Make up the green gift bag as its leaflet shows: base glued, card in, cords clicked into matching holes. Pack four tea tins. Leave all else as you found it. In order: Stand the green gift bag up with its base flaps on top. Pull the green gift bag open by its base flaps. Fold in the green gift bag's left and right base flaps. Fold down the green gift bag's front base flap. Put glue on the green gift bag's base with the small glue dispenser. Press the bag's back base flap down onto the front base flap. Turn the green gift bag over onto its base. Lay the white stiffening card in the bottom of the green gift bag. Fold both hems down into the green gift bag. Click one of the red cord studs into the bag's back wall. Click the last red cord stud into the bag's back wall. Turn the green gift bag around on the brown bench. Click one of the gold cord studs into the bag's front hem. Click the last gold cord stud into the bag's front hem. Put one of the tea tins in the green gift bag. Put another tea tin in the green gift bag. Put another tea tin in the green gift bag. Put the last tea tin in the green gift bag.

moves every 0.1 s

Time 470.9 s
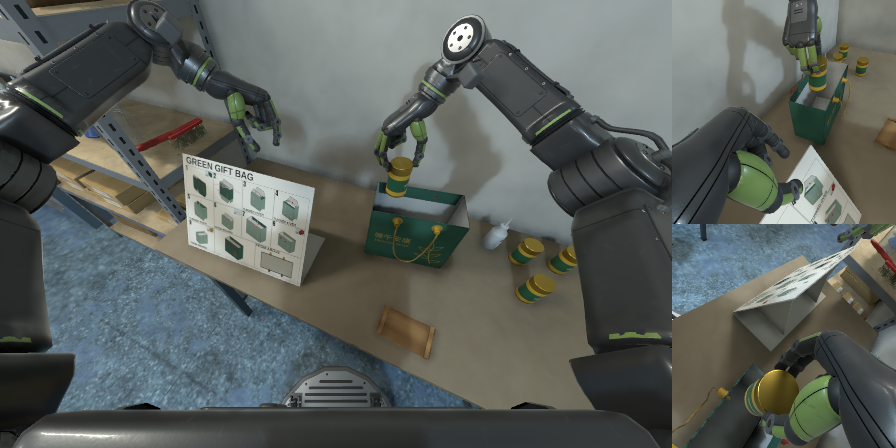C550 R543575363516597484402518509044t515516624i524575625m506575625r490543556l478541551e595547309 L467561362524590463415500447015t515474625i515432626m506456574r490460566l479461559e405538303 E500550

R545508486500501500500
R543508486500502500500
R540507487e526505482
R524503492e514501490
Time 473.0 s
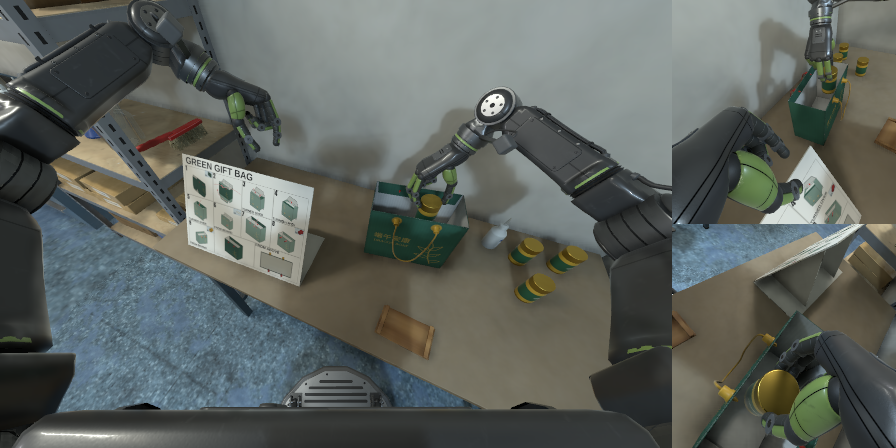C550 R563600356516597484402518511044t515516624i524575625m506575625r490543556l478541551e611560297 L467561362524590463415500447015t515474625i515432626m506456574r490460566l479461559e404538303 E500550

R500552494e501522495
R507550495e501521494
R514547496e502518492
R515541496
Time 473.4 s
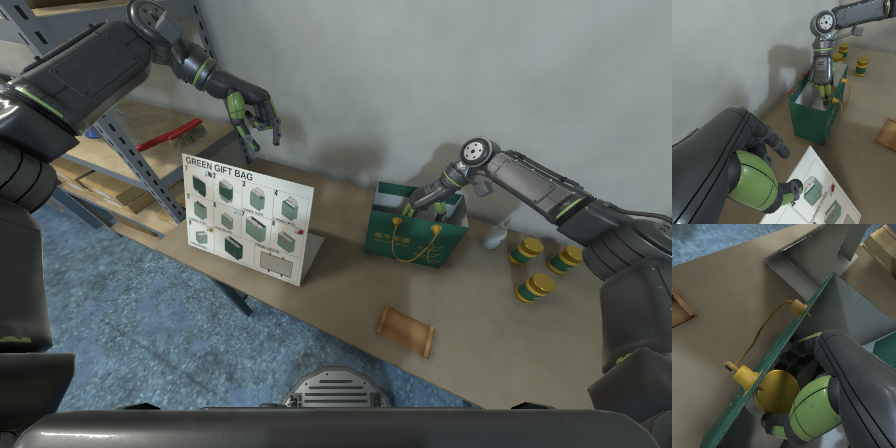C550 R566623355516597484402518511044t515516624i524575625m506575625r490543556l478541551e612569294 L467561362524590463415500447015t515474625i515432626m506456574r490460566l479461559e404538303 E500550

R511533497
R506518498
hold
R499498499
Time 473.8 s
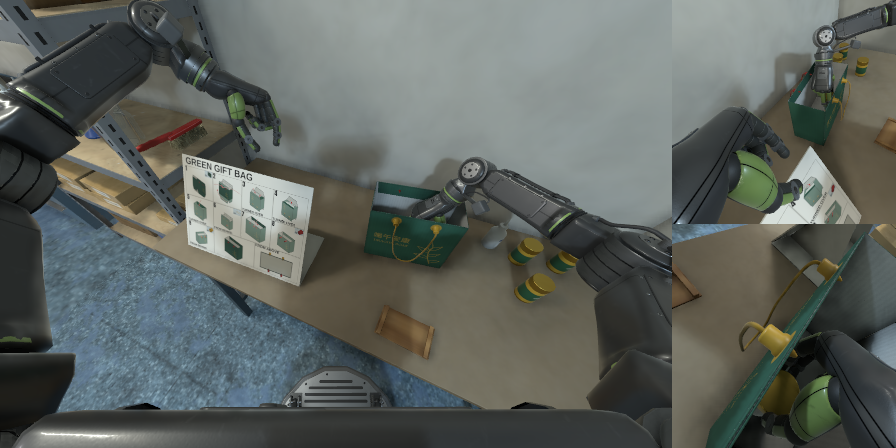C550 R569633354516597484402518511044t515516624i524575625m506575625r490543556l478541551e612572293 L467561362524590463415500447015t515474625i515432626m506456574r490460566l479461559e404538303 E500550

hold
hold
hold
R500500499
R500502499
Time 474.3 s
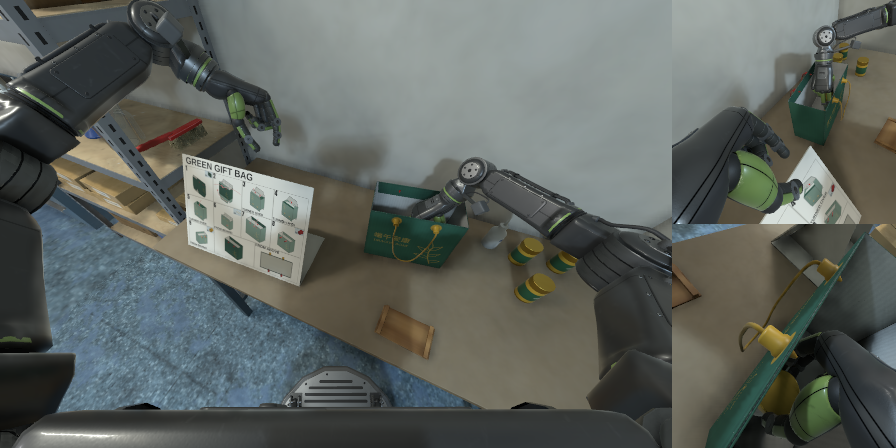C550 R569633354516597484402518511044t515516624i524575625m506575625r490543556l478541551e612572293 L467561362524590463415500447015t515474625i515432626m506456574r490460566l479461559e404538303 E500550

R499504499
R499504499
R500504499
R500498499
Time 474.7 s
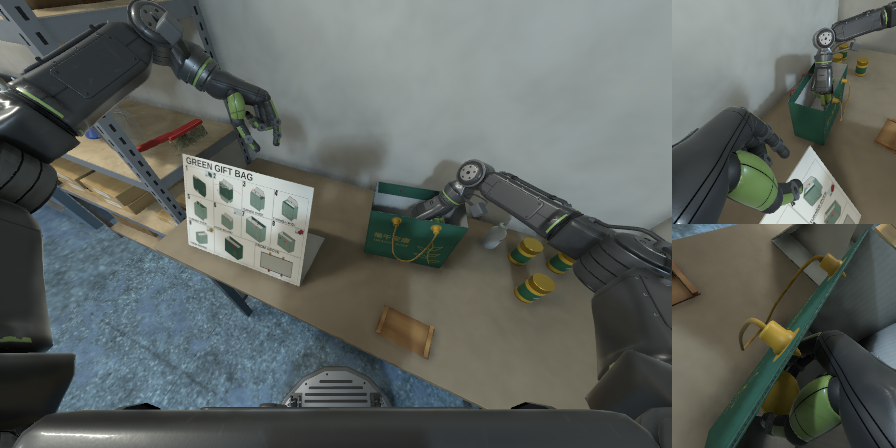C550 R569634355516598484402517511044t516515624i525575625m506575625r490543556l478541551e612573294 L467561362524590463415500447015t515474625i515432626m506456574r490460566l479461559e404538303 E500550

hold
hold
hold
hold
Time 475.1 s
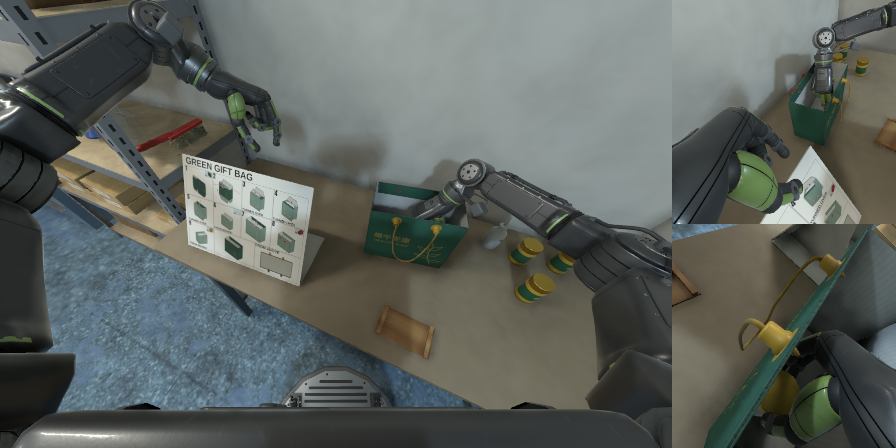C550 R569634354516597484402518511044t516516624i524575625m506575625r490543556l478541551e612573293 L467561362524590463415500447015t515474625i515432626m506456574r490460566l479461559e404538303 E500550

hold
Rt502518497i498491498m500491497
R499499499t500503500i500498500m500498500
Rt500498500i500502500m500502500
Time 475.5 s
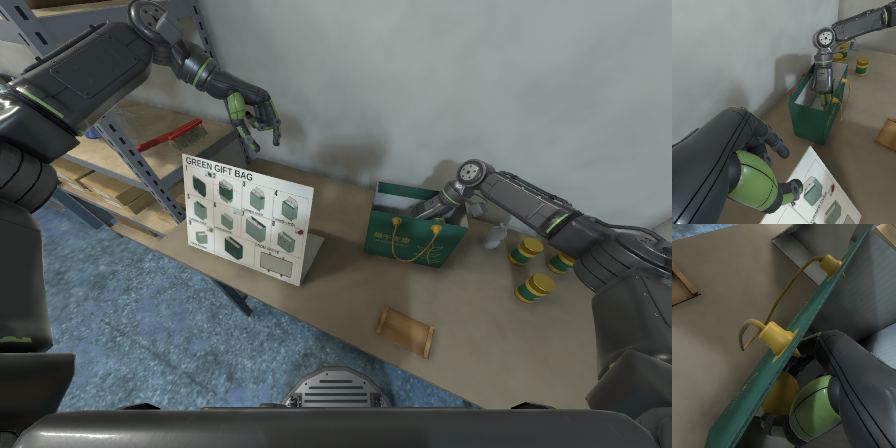C550 R569634354516597484402518511046t516514625i524575625m506575625r490543556l478541551e612573293 L467561362524590463415500447015t515474625i515432626m506456574r490460566l479461559e404538303 E500550

Rt500497500i500504500m500504500
Rt500494500i500508500m500508500r500499501l500499501
Rt499495500i500507500m500507500r500497503l501498503
Rt499497500r500498506l501498505
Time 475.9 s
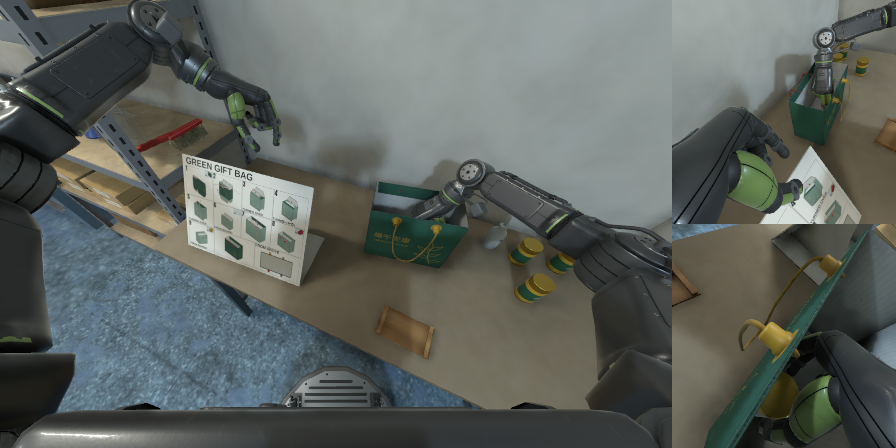C550 R569634354516597484402518511060t516509625i524583626m506583625r490541558l478540553e612573293 L467561362524590463415500447015t515474625i515432626m506456574r490460566l479461559e404538303 E500550

Rt499501500i499501500r500499504
Rr500500503
Rr500500502l500501503
Rr500500502
Rr500500502l500500503
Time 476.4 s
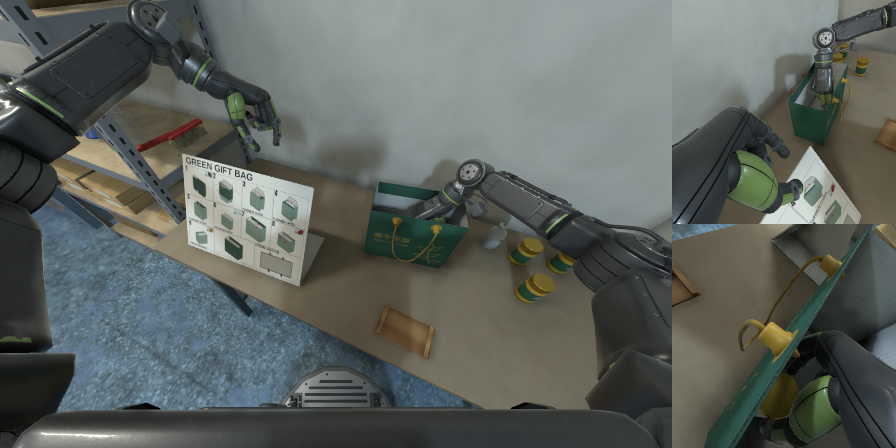C550 R569634354516597484402518511059t515510625i523583626m506584625r490540563l479540558e612573293 L467561362524590463415500447015t515474625i515432626m506456574r490460566l479461559e404538303 E500550

Rr500500502
R500494499t500492500i500508500m500508500r500500502
R500484499r500500502
R496471499
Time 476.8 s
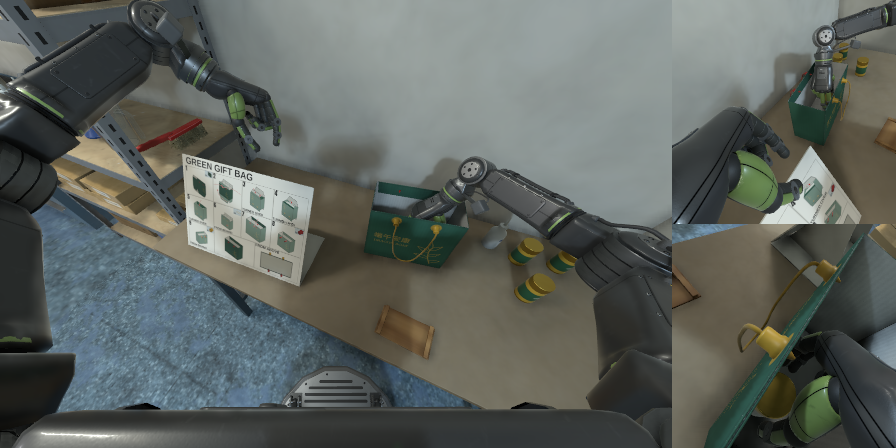C550 R569631354516597484402518511070t515505625i523589626m506590625r490540565l478539559e612572293 L467561362524590463415500447015t515474625i515432626m506456574r490460566l479461559e404538303 E500550

R488460500
R484452501
R487448502
R493447503e496477509
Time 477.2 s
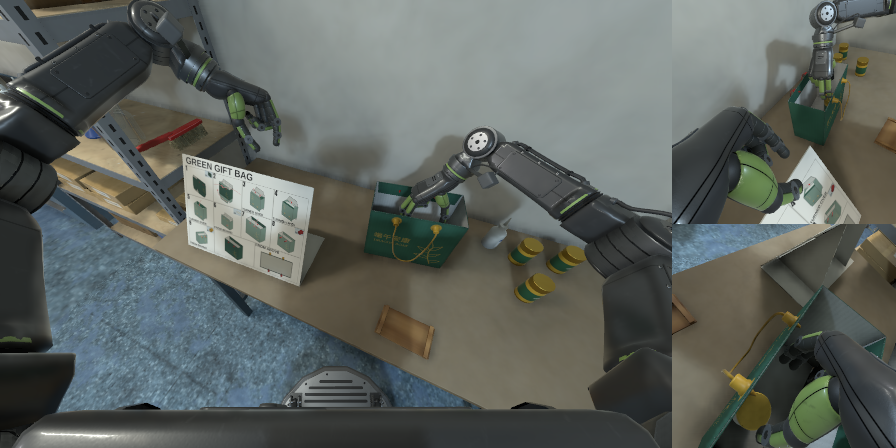C550 R564612355516598485402517511074t515502625i523591626m506592625r490540566l479539559e612565296 L467561362524590463415500447015t515474625i515432626m506456574r490460566l479461559e404538303 E500550

R498447502500501501500
R505449499500504501500
R518458492501507502500
R531469484502509503500
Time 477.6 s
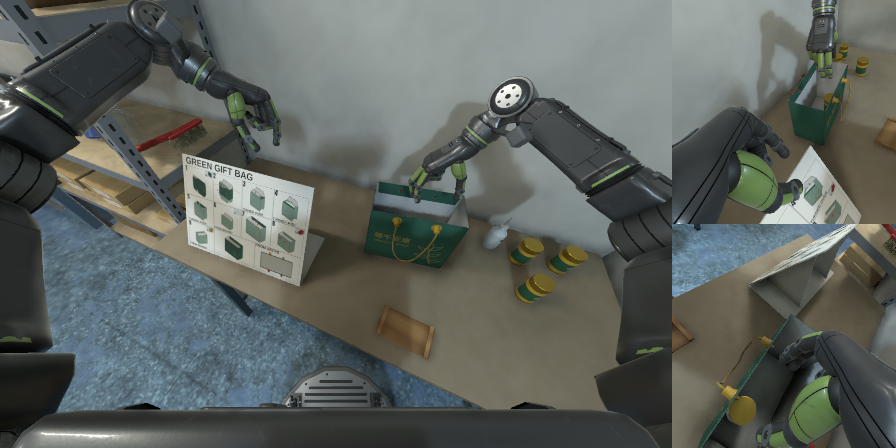C550 R567590355513598485403515517075t515502625i523591626m506592625r490540566l479539559e615557294 L467561362524590463415500447015t515474625i515432626m506456574r490460566l479461559e405538303 E500550

R542484479502511503500
R547493477501512504500
R549497476501512504500e527497460
R547499476501510503500e523495460
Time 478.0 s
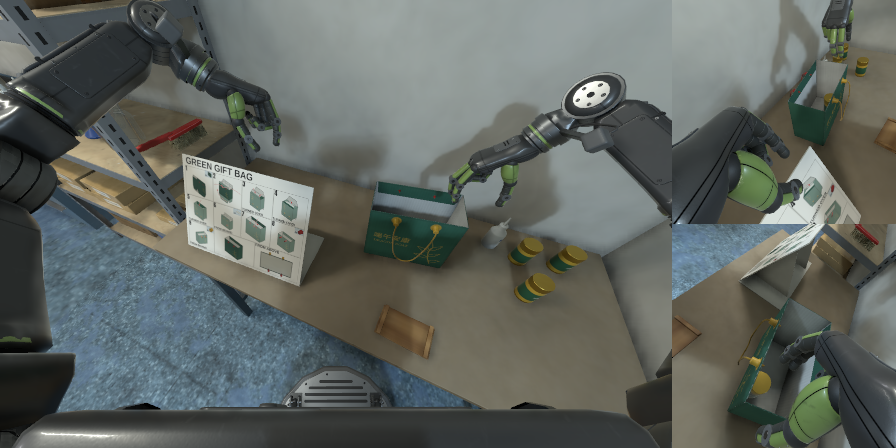C550 R586586345505599486406510534075t515502625i523591626m506592625r490540566l479539559e627555278 L467561362524590463415500447015t515474625i515432626m506456574r490460566l479461559e404538303 E500550

R547499476502510503500
R546500477502510503500
R547499477501510502500
R547499476501510502500
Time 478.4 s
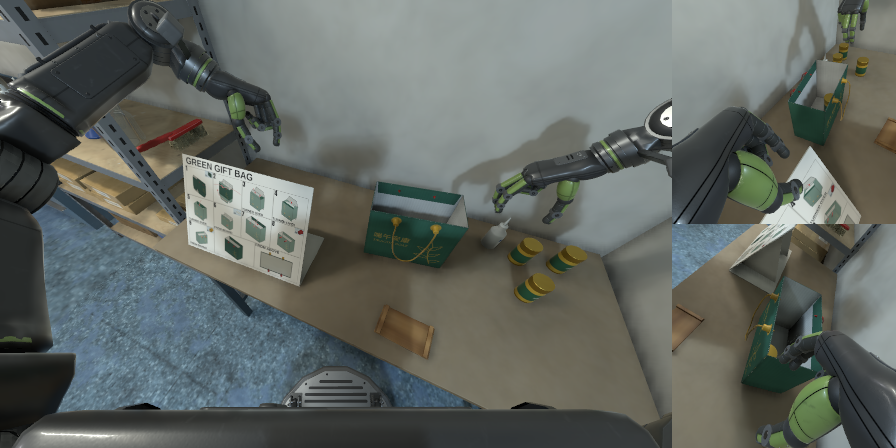C550 R607586336499599488412505548075t515502625i523591626m506592625r490540566l479539559e635554260 L467561362524590463415500447015t515474625i515432626m506456574r490460566l479461559e404538303 E500550

R547499476502510503500
R547501476502511503500
R546506476501512503500
R543514478501512503500
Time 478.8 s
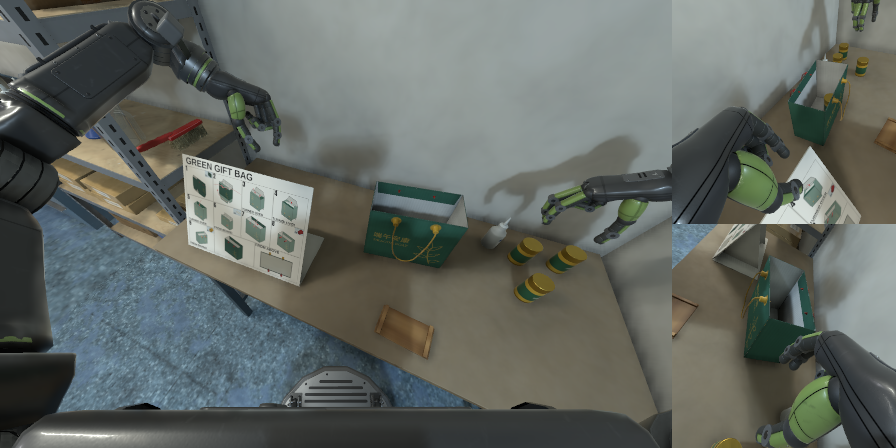C550 R628588325492599491422499562075t515502625i523591626m506592625r490540566l479539559e637550245 L467561362524590463415500447015t515474625i515432626m506456574r490460566l479461559e404538304 E500550

R536526482502512503500
R525538486502511503500
R513545492502510503500
R504549496502509502500
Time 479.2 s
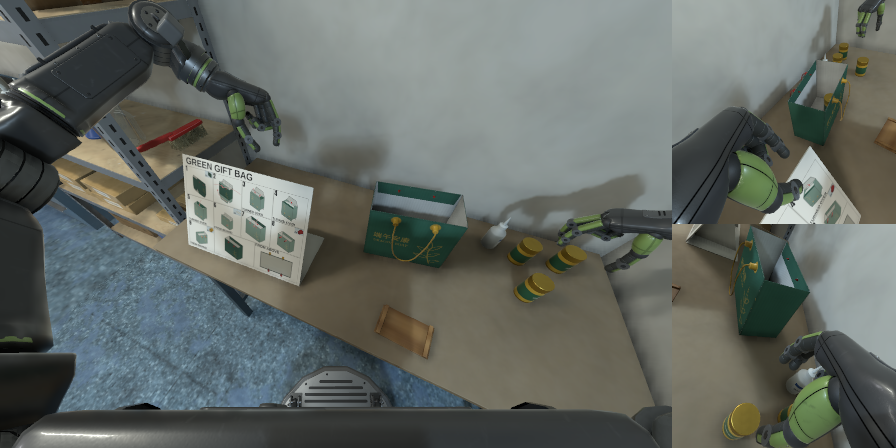C550 R640604320485599496434493574075t515502625i523591626m506592625r490540566l479539559e637548238 L466561363524590463415500447015t515474625i515432626m506456574r490460566l479461559e404538304 E500550

R501552498501508502500
R499543498501507501500
R499522498
hold
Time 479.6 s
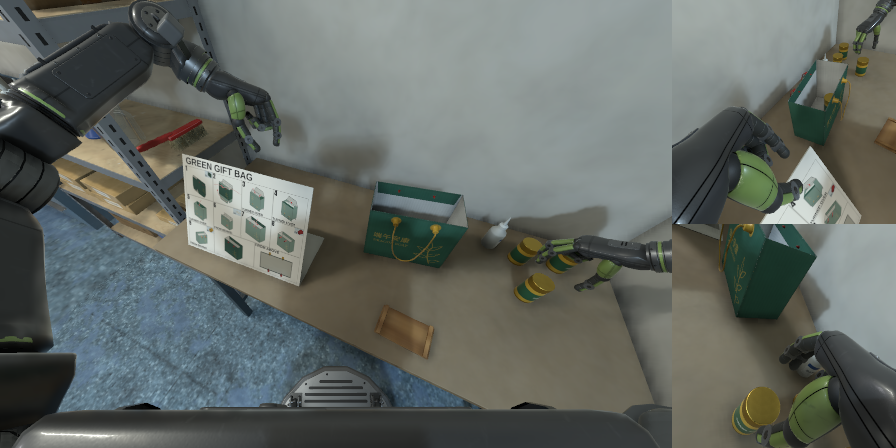C550 R640622320483599499441491580075t515502625i523591626m506592625r490540566l479539559e637550239 L466561362524590463415500447015t515474625i515432626m506456574r490460566l479461559e404538303 E500550

R498498499
hold
hold
hold
hold
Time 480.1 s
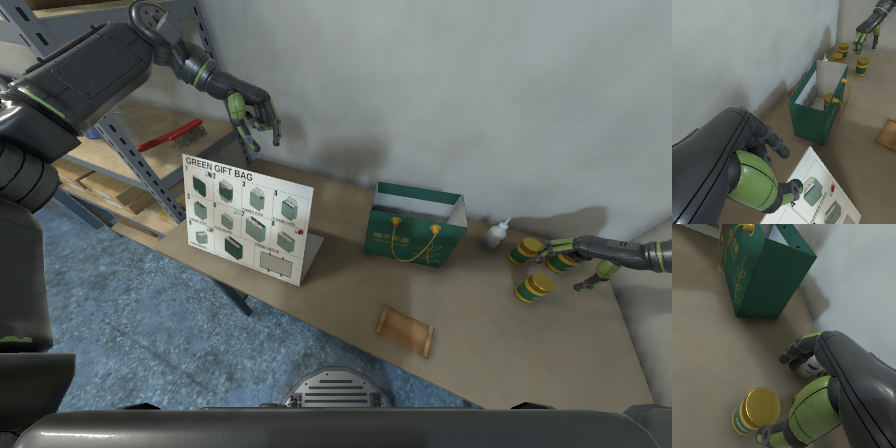C550 R640622320484599499441491580075t515502625i523591626m506592625r490540566l479539559e637550239 L466561362524590463415500447015t515474625i515432626m506456574r490460566l479461559e404538304 E500550

hold
R498498500
hold
hold
hold
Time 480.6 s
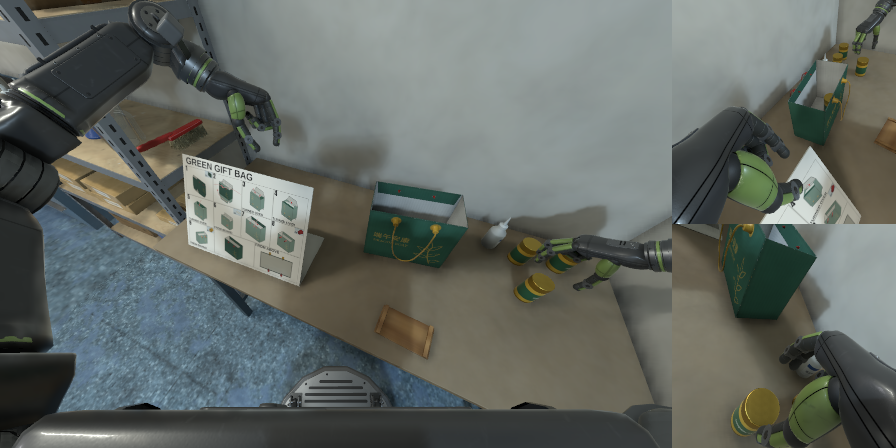C550 R640622320484599499441491580075t515502625i523591626m506592625r490540566l479539559e637550239 L466561362524590463415500447015t515474625i515432626m506456574r490460566l479461559e404538304 E500550

R501513498
R502526497
R501525498
R500518499
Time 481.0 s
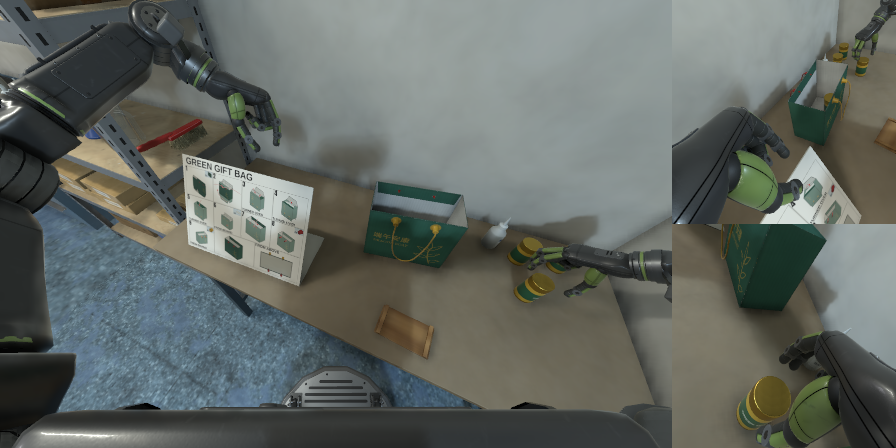C550 R641631320483599499441491580075t515502625i523591626m506592625r490540566l479539559e637552242 L466561362524590463415500447015t515474625i515432626m506456574r490460566l479461559e404538304 E500550

R499515499
R499513499
R499507499
hold
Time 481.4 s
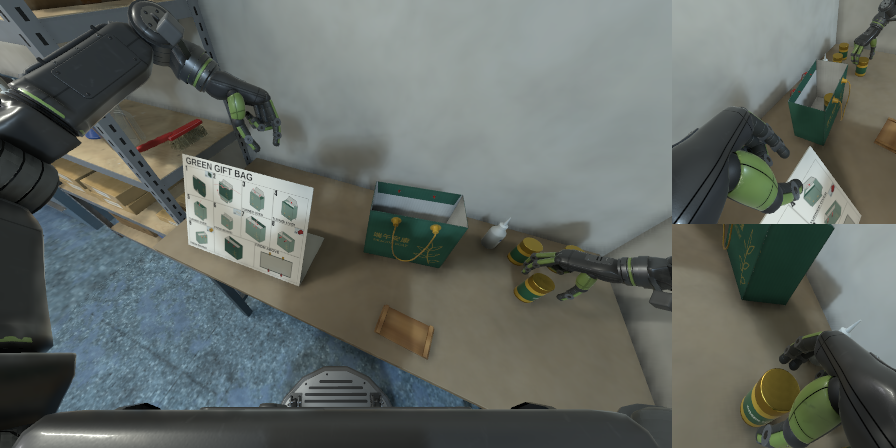C550 R641636320484599499441491580075t515502625i523591626m506592625r490540566l479539559e637554245 L466561362524590463415500447015t515474625i515432626m506456574r490460566l479461559e404538304 E500550

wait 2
Rt500504500i500496500m500495500
hold
Rt500504500i500496500m500495500
Rt500504500i500496500m500495500
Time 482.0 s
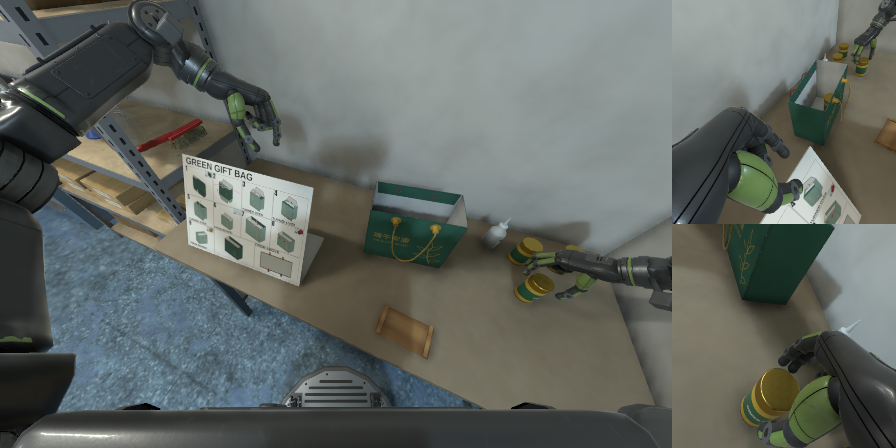C550 R641636320484599499441491580066t515506625i523587626m506587625r490540566l479539559e637554244 L466561362524590463415500447015t515474625i515432626m506456574r490460566l479461559e404538304 E500550

Rt500504500i500496500m500495500
Rt500504500i500496500m500495500
Rt500504500i500495500m500495500
Rt500504500i500495500m500495500
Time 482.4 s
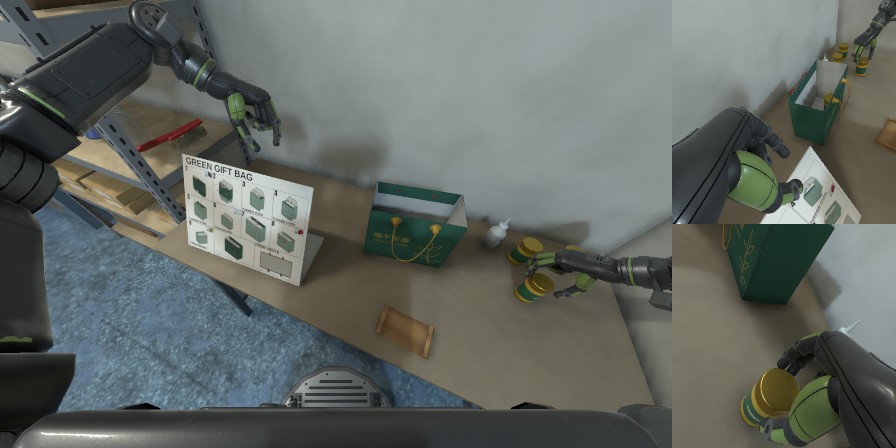C550 R641636320484599499441491580056t515510625i523582626m506580625r490540566l479539559e637554244 L466561362524590463415500447015t515474625i515432626m506456574r490460566l479461559e404538304 E500550

Rt500504500i500495500m500495500
Rt500504500i500495500m500495500
Rt500504500i500495500m500495500
Rt500504500i500495500m500495500
Ri500498499m500498499
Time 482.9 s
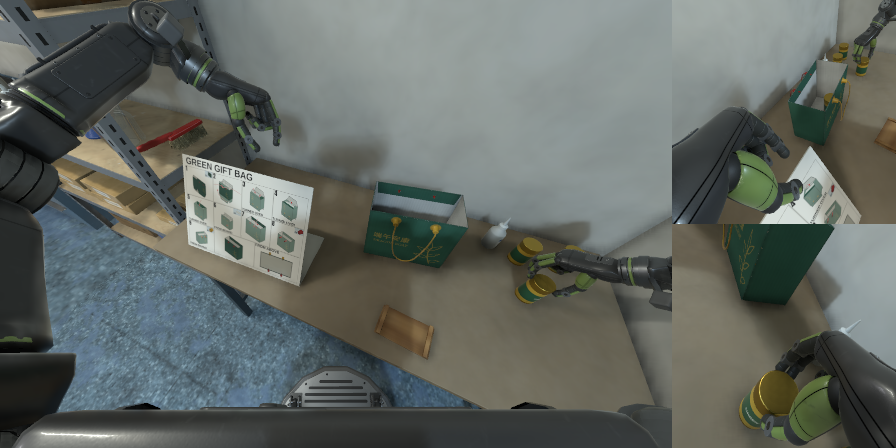C550 R641636320484599499441491580047t515513625i524576626m506575626r490540566l479539559e637554244 L466561362524590463415500447015t515474625i515432626m506456574r490460566l479461559e404538304 E500550

Rt501516498i500494499m500494498r500500498l500500498
Rt502527495i499489498m500489497r500500497l501500497
Rt502530493i499487498m500487496
Rt502530493i498484497m499485496r500500497l501501497
Rm499484496r500500497
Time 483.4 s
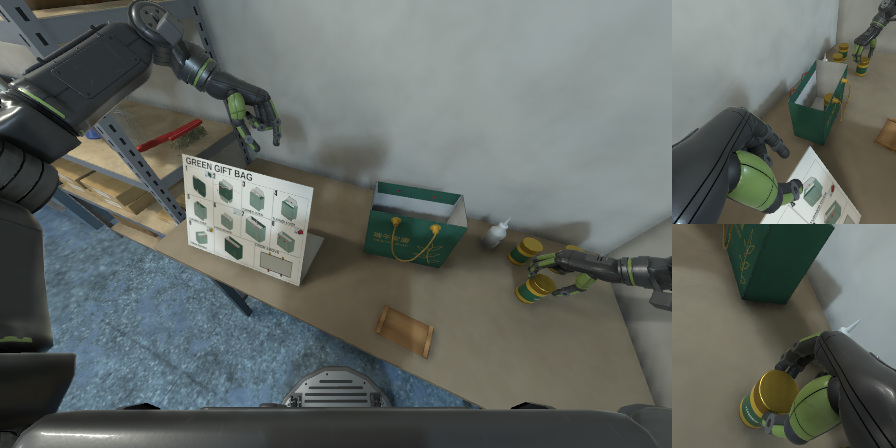C550 R641636320484599499441491580044t516516625i524575625m506575625r490540563l479539556e637554244 L466561362524590463415500447015t515474625i515432626m506456574r490460566l479461559e404538304 E500550

Rl500500498
Rt502530492m500485495r500500497l500500498
hold
R499491499r500501497l500501498
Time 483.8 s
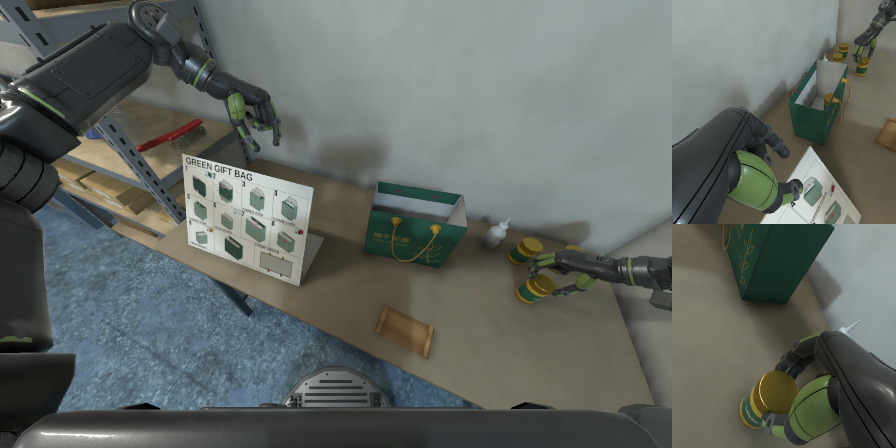C550 R641636320484599499441491580044t516516625i523575625m506574625r490540559l479540553e637554244 L466561362524590463415500447015t515474625i515432626m506456574r490460566l479461559e404538304 E500550

R499478499
R499467499
R499462498t501530492r499501499l500501499
R499458499
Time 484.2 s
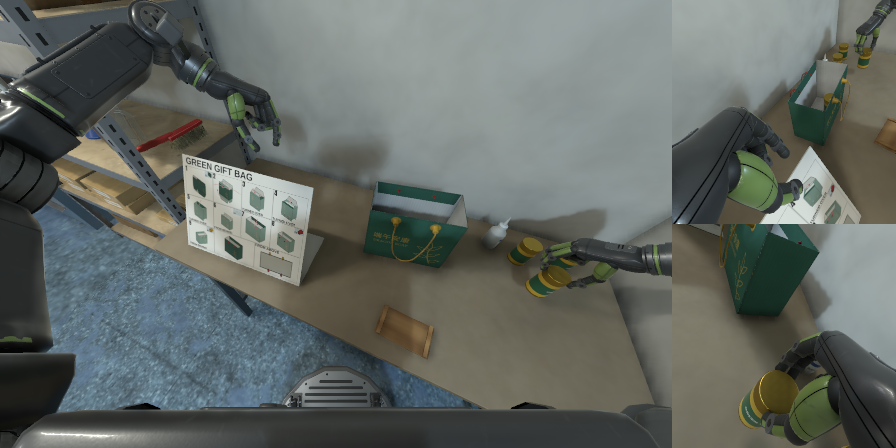C550 R641621320484599499441491580044t516516624i523575625m506574625r490541557l478541552e637550240 L466561362524590463415500447015t515474625i515432626m506456574r490460566l479461559e404538304 E500550

R499452500
R499448499r500501499e501495489
R500446499e500499491
R499447499
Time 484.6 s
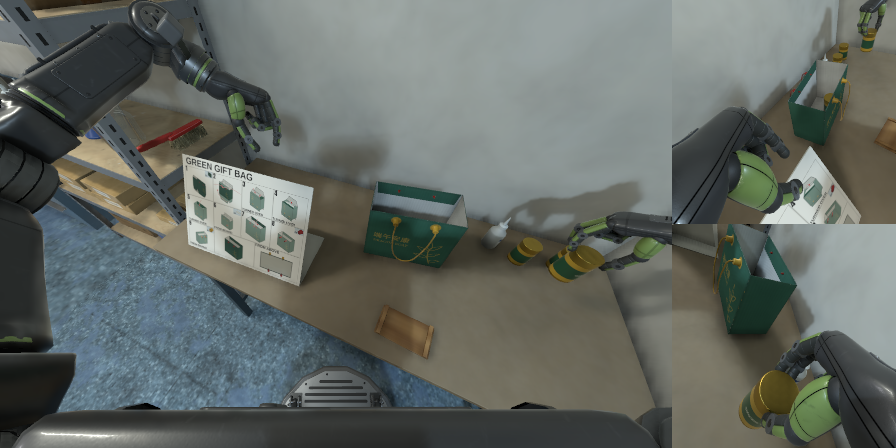C550 R641599320484599499441491580043t515516624i523575625m506574625r490542556l478542551e637547234 L466561362524590463415500447015t515474625i515432626m506456574r490460566l479461559e404538304 E500550

R498447499
R495448501
R489449505
R479454509500497500500
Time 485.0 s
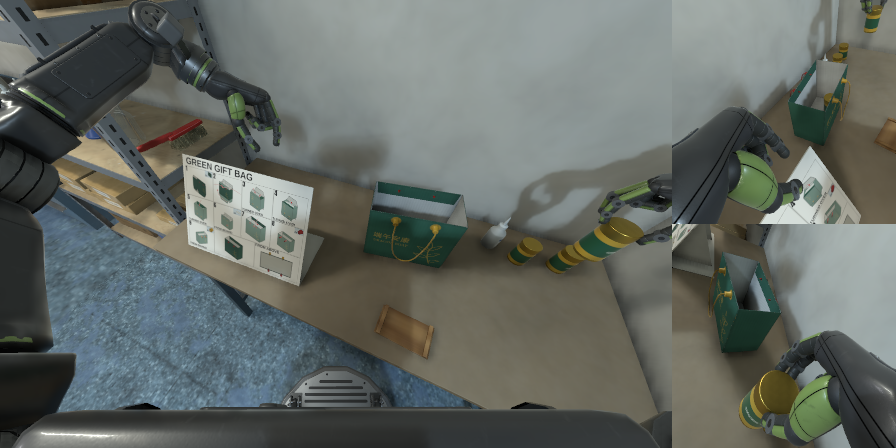C550 R638577321484599499441491580043t515516624i523575625m506574625r490542556l478542551e637547235 L466561363524590463415500447015t515474625i515432626m506456574r490460566l479461559e404538304 E500550

R469462513500493500500
R461472517500490500500
R456483520500488500500
R452491521500488500500
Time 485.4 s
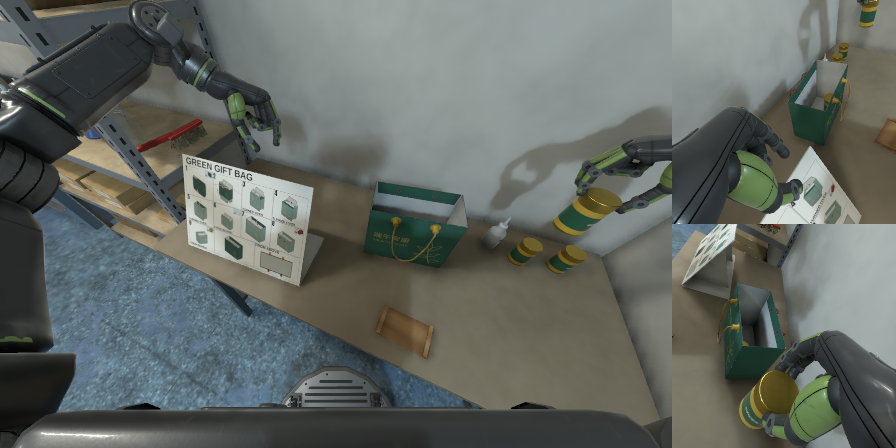C550 R621567329484599497429491570043t515516624i523575625m506574625r490542556l478542551e637549247 L466561362524590463415500447015t515474625i515432626m506456574r490460566l479461559e404538304 E500550

R452496521500489500500
R452498520500489500500
R452498520500490501500
R451498521501490501500
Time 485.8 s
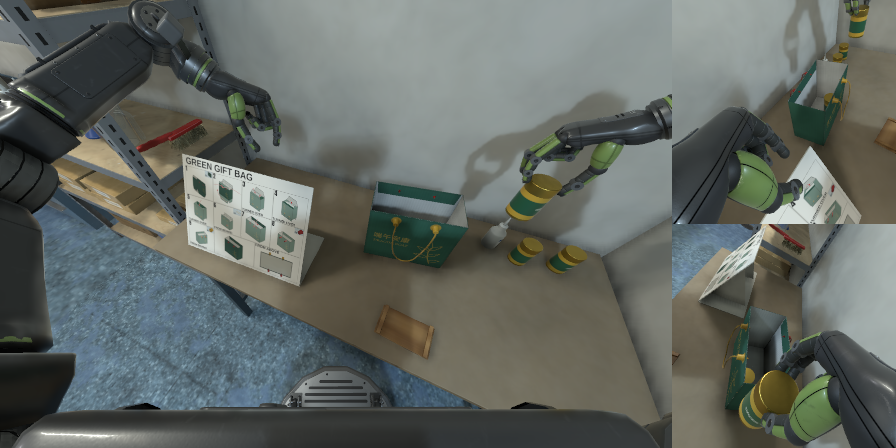C550 R600567339484599493419491558043t515516624i523575625m506574625r490542556l478542551e634553261 L467561362524590463415500447015t515474625i515432626m506456574r490460566l479461559e404538303 E500550

R451498521501489500500e486503539
R452498521500489500500e483500540
R452498521500490500500
R452499521501490500500
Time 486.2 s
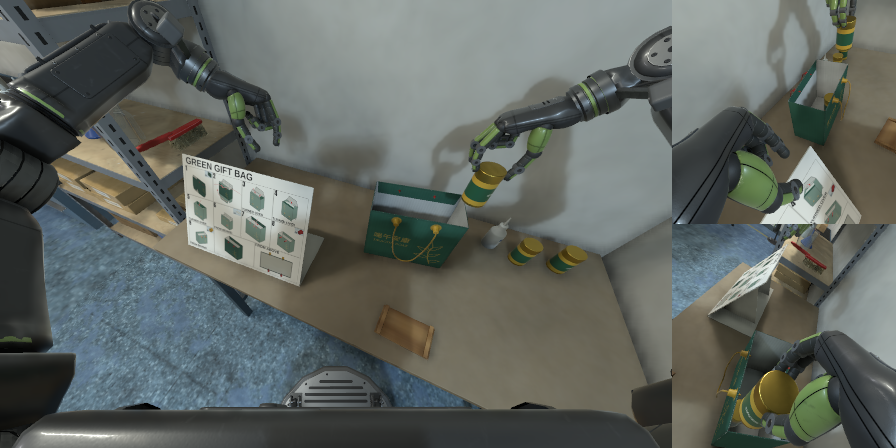C550 R579566349486599491410491543043t515516624i523575625m506574625r490542556l478542551e627553278 L467561362524590463415500447015t515474625i515432626m506456574r490460566l479461559e404538303 E500550

R452499521501489500500
R453502520501488500500
R453506520500488500500
R461516516500491500500
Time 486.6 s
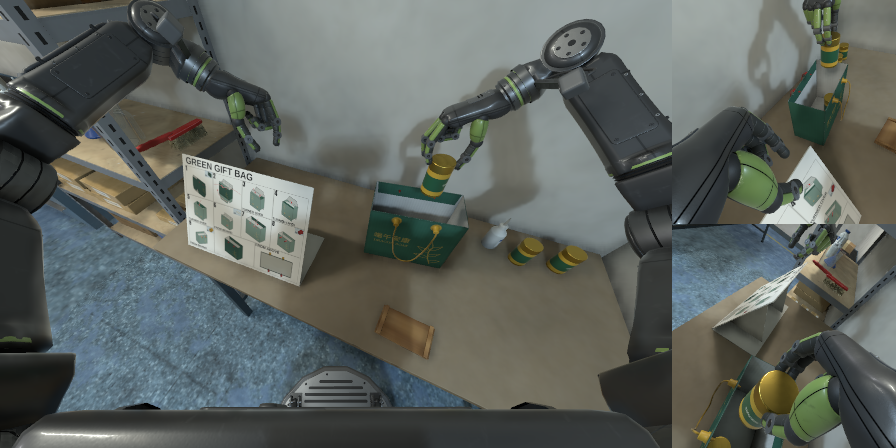C550 R559569358488599488404491527043t515516624i523575625m506574625r490542556l478542551e614554295 L467561362524590463415500447015t515474625i515432626m506456574r490460566l479461559e404538303 E500550

R475530510
R488531504e496513502
R496516500501500501500e499505501
hold
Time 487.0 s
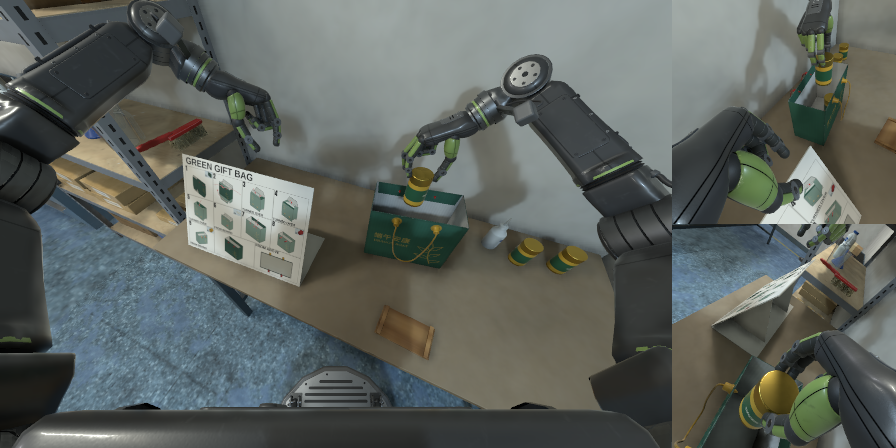C550 R554579360488599489404491525043t515516624i523575625m506574625r490542556l478542551e611558297 L467561362524590463415500447015t515474625i515432626m506456574r490460566l479461559e404538303 E500550

hold
hold
hold
hold
hold
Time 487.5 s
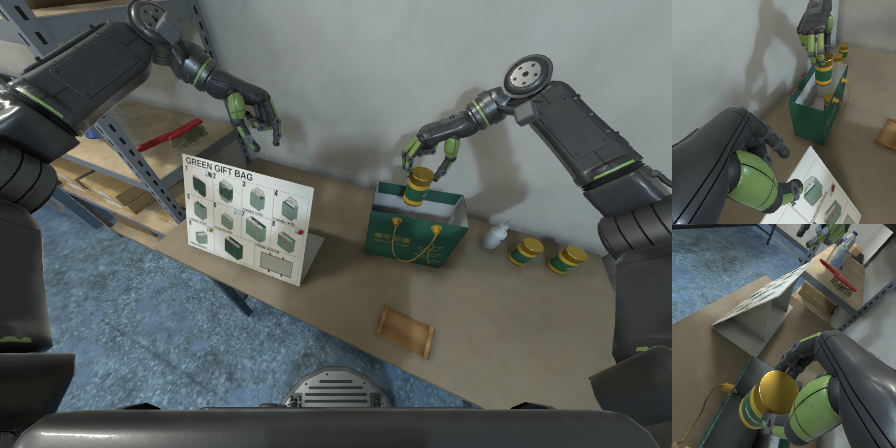C550 R554579360488599489404491525043t515516624i523575625m506574625r490542556l478542551e611558297 L467561362524590463415500447015t515474625i515432626m506456574r490460566l479461559e404538303 E500550

hold
R501499497
hold
hold
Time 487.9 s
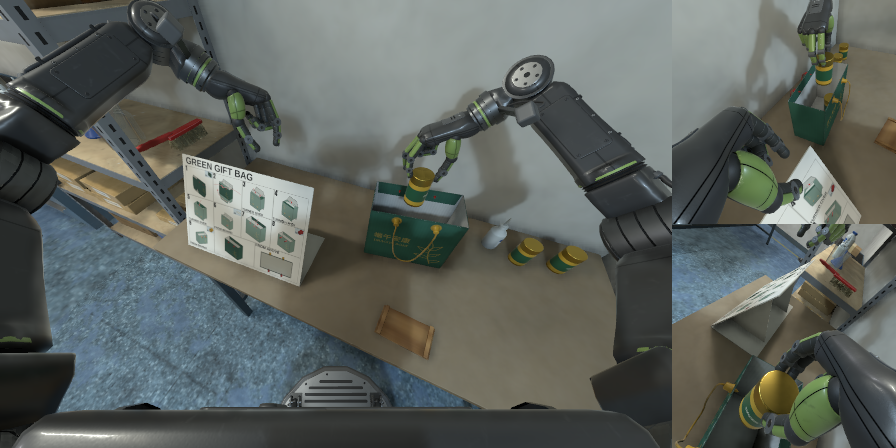C550 R554579360487599489404490525043t515516624i523575625m506574625r490542556l478542551e612559297 L467561362524590463415500447015t515474625i515432626m506456574r490460566l479461559e404538303 E500550

hold
R499520499
R498542498500500499500
R498553496
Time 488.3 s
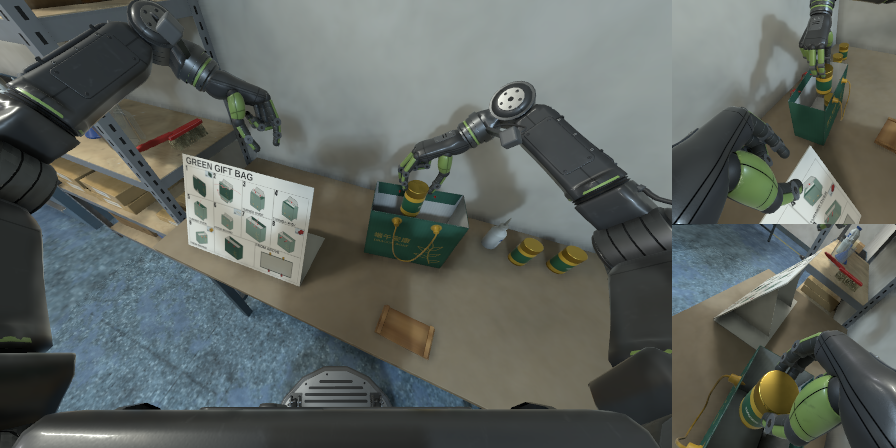C550 R553591360488599489404491525043t515516624i523575625m506574625r490542556l478542551e612563296 L467561362524590463415500447015t515474625i515432626m506456574r490460566l479461559e404538303 E500550

R499552495500500500500
R499553494e501520493
R498551495
R492550499
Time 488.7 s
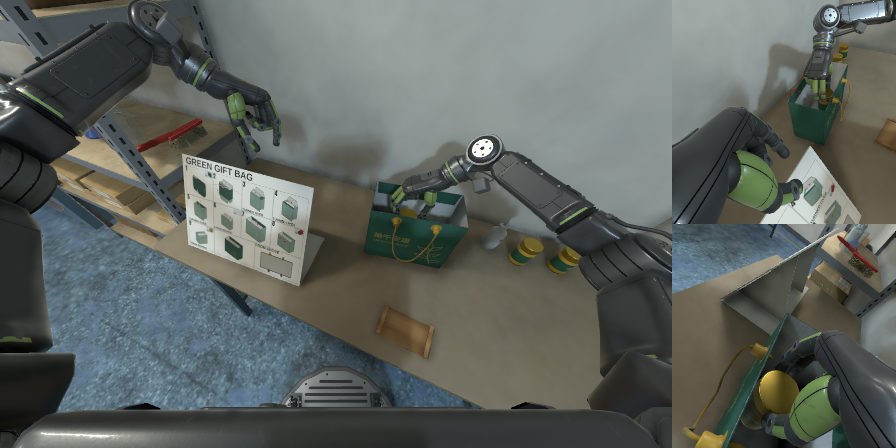C550 R553615358488599489404491525044t515516624i523575625m506574625r490542556l478542551e613572292 L467561362524590463415500447015t515474625i515432626m506456574r490460566l479461559e404538303 E500550

R485547503
R484542504
R489534503
R495518501
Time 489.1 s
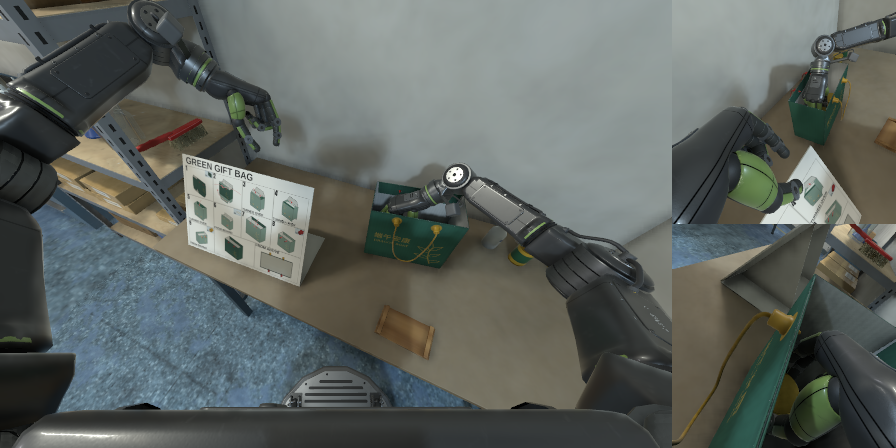C550 R547632360488599488404492525044t515516624i523575625m506574625r490542556l478542551e607581294 L467561362524590463415500447015t515474625i515432626m506456574r490460566l479461559e404538303 E500550

hold
R500498498
hold
R500499499
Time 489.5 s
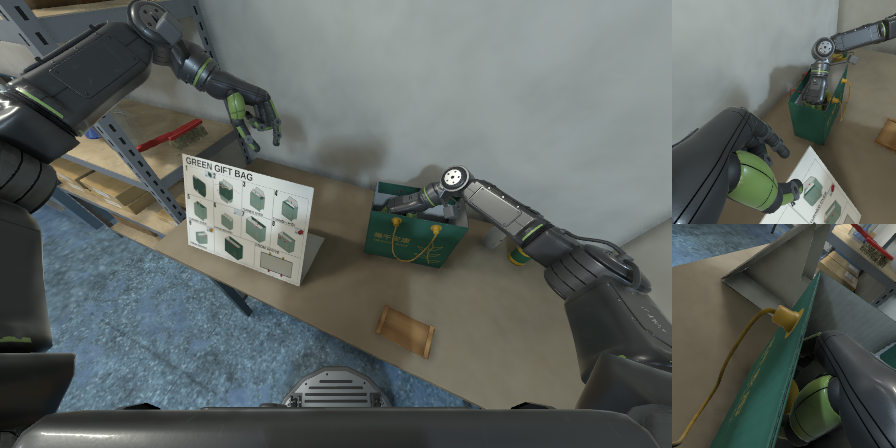C550 R547633360488599489404491525044t515516624i523575625m506574625r490542556l478542551e606582294 L467561362524590463415500447015t515474625i515432626m506456574r490460566l479461559e404538303 E500550

R500501500
R500503499
R500504498
R499504499
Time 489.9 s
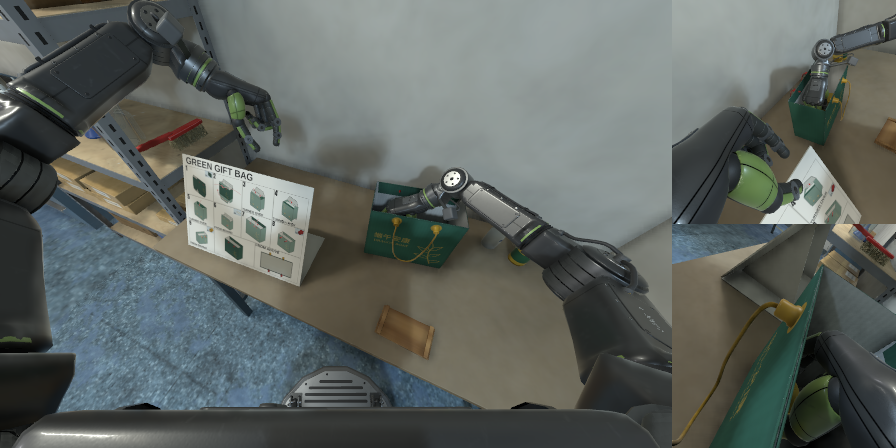C550 R547634360488599489404491525044t515516624i523575625m506574625r490542556l478542551e606583294 L467561362524590463415500447015t515474625i515432626m506456574r490460566l479461559e404538303 E500550

R500498499
hold
R500499499
hold
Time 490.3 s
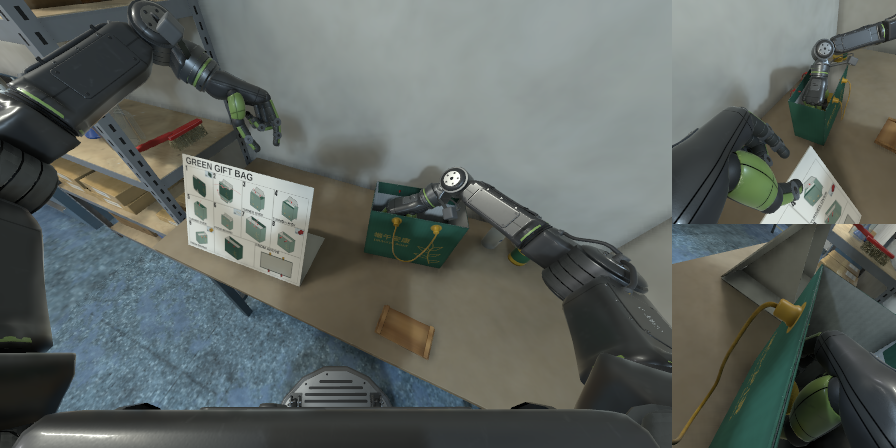C550 R547634360488599489404492525044t515515624i523574625m506574625r490542556l478542551e606582294 L467561362524590463415500447015t515474625i515432626m506456574r490460566l479461559e404538303 E500550

hold
hold
Rt500524495i499488498m500488497r500501499
Rt500509499i500495499m500495499r500501500
Rt500499500i500501500m500501500r500499500
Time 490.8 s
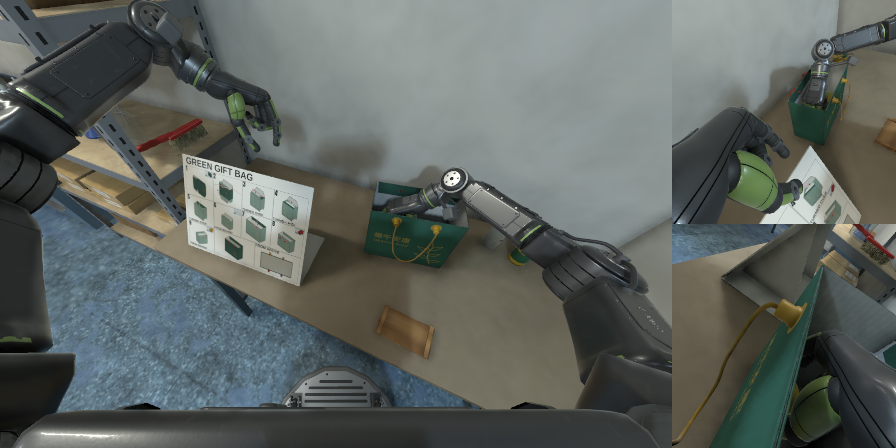C550 R547634360488599489404491525044t515515624i524575625m506574625r490543556l478542551e606583294 L467561362524590463415500447015t515474625i515432626m506456574r490460566l479461559e404538303 E500550

Rt500497500i500503500m500503500r500499500
Rt500496500i500505500m500505500
Rt500494500i500509500m500509500r500498502l500499503
Rt500496500i500507500r500499506
